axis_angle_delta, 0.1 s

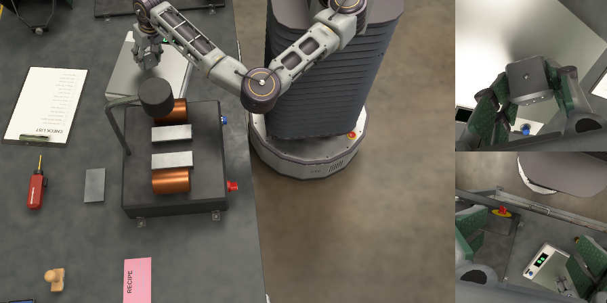R 297 -73 1275, 0 0 -100, 0 100 0, 112. L 656 202 991, 23 -1 -97, 83 53 19, 50. Camera 425 1177 2134, 0 -47 -89, -100 8 -4

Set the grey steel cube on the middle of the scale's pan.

right position: 0.0 0.0 0.0; rotation: 0.84 -0.55 0.01 0.1
left position: 0.0 -0.2 0.1; rotation: 0.82 0.37 -0.43 9.4; gripper: 4.0
